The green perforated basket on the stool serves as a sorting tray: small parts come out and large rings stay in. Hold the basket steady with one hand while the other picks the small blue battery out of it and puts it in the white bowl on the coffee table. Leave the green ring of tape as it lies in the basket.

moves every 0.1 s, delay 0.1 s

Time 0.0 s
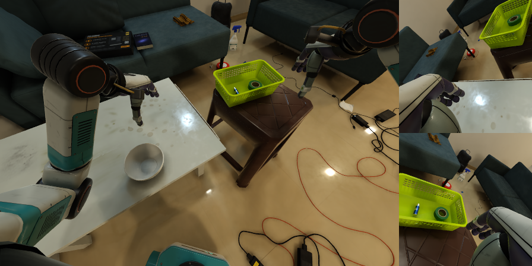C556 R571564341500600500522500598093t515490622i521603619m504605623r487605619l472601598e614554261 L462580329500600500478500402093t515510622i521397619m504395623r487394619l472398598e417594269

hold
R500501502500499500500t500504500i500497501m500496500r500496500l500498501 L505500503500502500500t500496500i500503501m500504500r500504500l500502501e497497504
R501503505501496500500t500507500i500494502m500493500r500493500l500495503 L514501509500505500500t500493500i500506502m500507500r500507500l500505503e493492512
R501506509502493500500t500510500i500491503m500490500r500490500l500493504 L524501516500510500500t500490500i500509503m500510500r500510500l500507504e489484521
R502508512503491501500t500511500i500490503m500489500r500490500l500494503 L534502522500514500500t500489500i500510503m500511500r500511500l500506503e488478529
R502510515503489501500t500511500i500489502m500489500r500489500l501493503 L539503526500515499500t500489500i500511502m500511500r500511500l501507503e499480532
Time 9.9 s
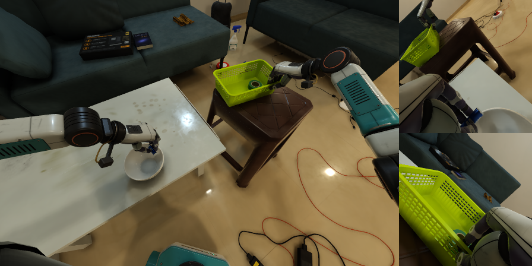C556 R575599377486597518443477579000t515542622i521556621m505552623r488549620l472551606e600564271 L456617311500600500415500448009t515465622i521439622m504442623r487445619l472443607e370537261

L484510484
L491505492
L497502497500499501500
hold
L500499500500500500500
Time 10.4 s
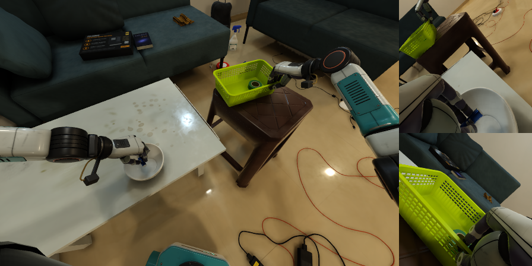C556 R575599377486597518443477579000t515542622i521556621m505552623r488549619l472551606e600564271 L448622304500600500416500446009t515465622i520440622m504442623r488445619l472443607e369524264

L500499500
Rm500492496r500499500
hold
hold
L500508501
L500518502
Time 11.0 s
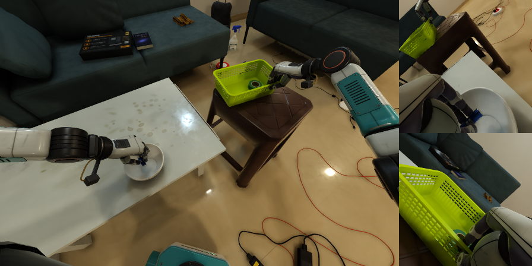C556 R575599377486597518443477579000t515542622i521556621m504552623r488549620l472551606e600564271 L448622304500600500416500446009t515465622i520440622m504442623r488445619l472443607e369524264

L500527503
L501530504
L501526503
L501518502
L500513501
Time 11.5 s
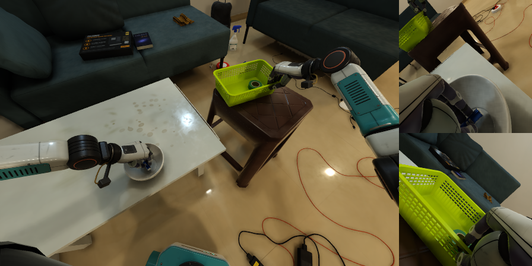C556 R575599377486597518443477579000t515542622i521556621m504552623r488549620l472551606e600564271 L448636305500600499416500446009t515465622i520440622m504442623r488445619l472443607e370542257

L500510500
L500506499
hold
hold
Rt500509496i500496499m500494497 Lt499488496i500507499m500505498
Rt500503499i500499500m500498499 Lt500496499i500502500m500502500r500501500
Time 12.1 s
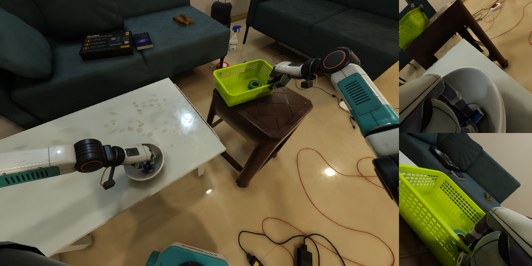C556 R575599377486597518443477579000t515542622i521556621m504552623r488549620l472551606e600564271 L448640305500600500416500446009t515465622i520440622m504442623r488445619l472443607e371547256

Rt500499500i500501500m500501500r500501500 Lt500501500i500499500m500499500r500499500
Rl500501500 Ll500499500
Rt500499500i500501500m500501500r500502500l500502500 Lt500501500i500499500r500499500l500498500
Ri500501500m500501500 Li500499500m500499500r500498500
Rt500497500i500505501m500503500r500504500l500504501 Lt500503500i500494501m500497500r500497500l500496500
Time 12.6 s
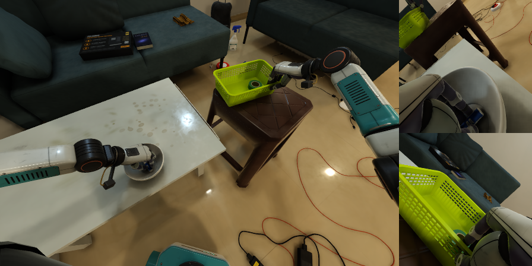C556 R575599377486597518443477579000t515540622i521558622m504553624r488550620l472552607e600564271 L448640305500600500416500446012t515466622i521438623m504440623r488444619l472442607e371547256

Rt500491499i500512501m500508499r500507500l499507501 Lt500509500i500491500m500491500r500493500l500493500
Rt500488499i500516501r500513500l500513501 Lt500513500i500489500m500489500r500488500l499488501
Rt500487500i500515501m500511500r500514500l500515501 Lt500513500i500493500l500489500
Rt500488501i500513500m500511500r500514500l500513500 Li500497499m500495500r500492500l501492500
Rt500488500i500513499m500512500r500514500l500514499 Lt500505499i500501499m500497500r500496500
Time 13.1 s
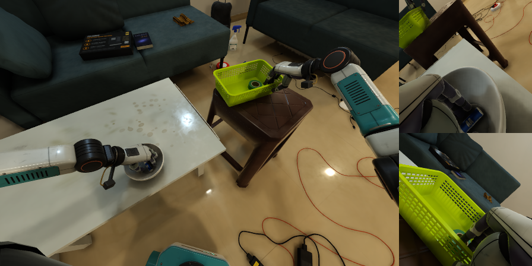C556 R575599377486597518443477579027t515528622i521575624m504564623r487565620l472567608e600564271 L448640305500600500416500446035t515479622i521427624m504430623r488432619l471429608e371547256

Ri500509499m500512500l501511499 Lt500498500
Ri500504499m500508500r500507500 Lt500496500i500502500
Rt500498500 Lt500493500i500502500m500501500
Ri500498500l500501500 Lt501487497i500506499m500504499
Ri500498500 Lt501487497i500507499m500505499
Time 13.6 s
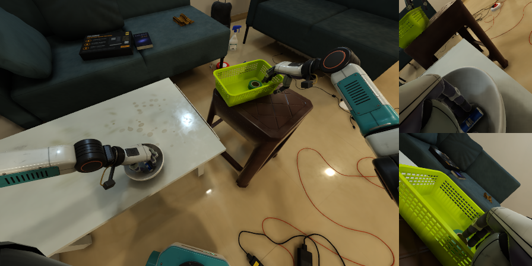C556 R575599377486597518443477579048t515518622i521585623m504578623r487577620l473579607e600564271 L448640305500600500416500446032t515476621i521429623m504428623r488429619l473427608e371547256

Ri500497500 Lt500502501i500499500m500500501
Ri500497500 L500499500m500498501r500499500
R500499499i500497500 L500493500
Ri500497500 L500487500
R501499498i500497500 L500481500
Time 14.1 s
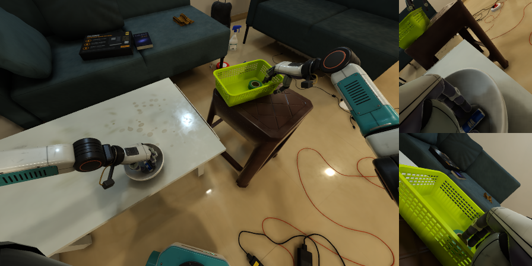C556 R575599377486597518443477579046t515518622i521581623m504578623r487578620l473579607e600564271 L448638306500600500416500446031t515475622i521430623m504429623r488428619l473427608e371546256

R501498498 L499476500
R501490497i500498500 L498467500
R501479497 L498460499
R502466496e512486498 L495456496
R503459492 L490457492
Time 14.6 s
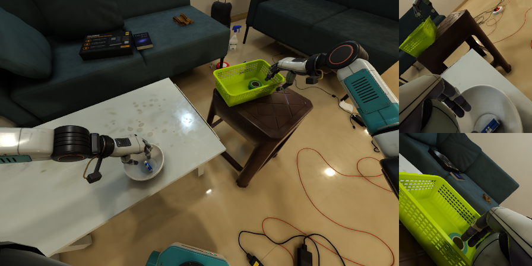C556 R576593376486597518443477579045t515518622i521578623m504578623r487578620l473579607e602563270 L448621305500600500416500446031t515475622i521429623m504429623r488428619l473427608e369527263

R506459484 L484460488
R508466477 L481467487
R508475478 L484476490
R506484484 L489485493
R503492492 L494493496
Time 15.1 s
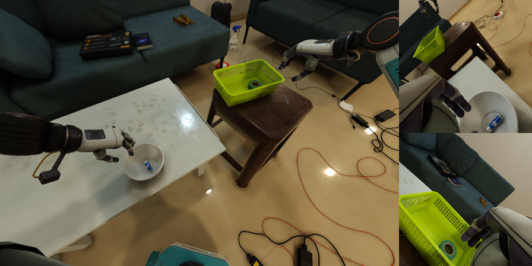C556 R579575367487597518443477579045t515518622i521577623m504578623r487578620l472579607e611556264 L440604300500600500416500446031t515476622i521429623m504429623r488428619l473427608e373495262

hold
hold
hold
hold
hold
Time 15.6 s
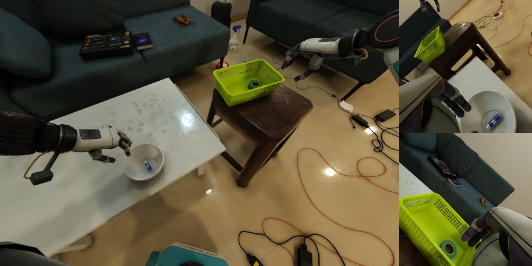C556 R580574366486597518443477579045t515518622i521577623m504578623r487578620l472579607e612556262 L439603299500600500416500446031t515476622i521429623m504429623r488428619l473427608e373492261

hold
hold
hold
hold
hold
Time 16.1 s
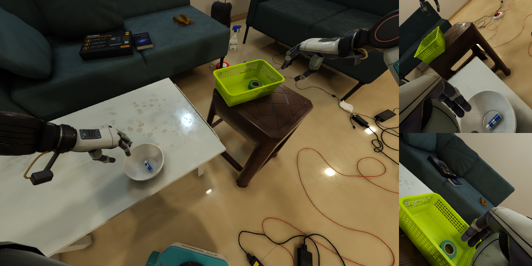C556 R580574366486597518443477579045t515518622i521577623m504578623r487578620l472579607e612556262 L439603299500600500416500446031t515476622i521429623m504429623r488428619l473427608e373492261

done
